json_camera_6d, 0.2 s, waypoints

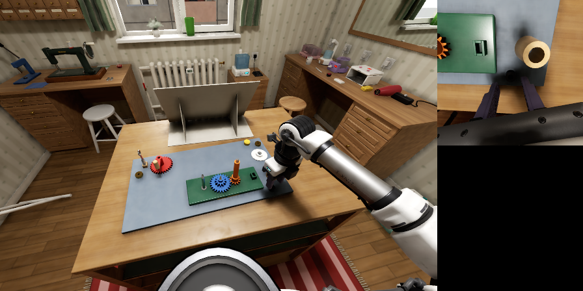R 192 125 561, 0 72 69, 88 -33 35, 39. Base. Head 0 44. Camera 542, 0 -72 -70
{"arm": {"position": [0.192, 0.125, 0.561], "rotation": [-0.480, -0.610, 0.630, 0.877, -0.332, 0.347], "gripper": 0.039}, "base": [0.000, 0.000, 0.000], "head": [-0.001, 0.770]}

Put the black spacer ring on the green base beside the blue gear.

{"arm": {"position": [0.191, 0.140, 0.577], "rotation": [-0.480, -0.610, 0.630, 0.877, -0.332, 0.346], "gripper": 0.039}, "base": [0.000, 0.000, 0.000], "head": [-0.002, 0.770]}
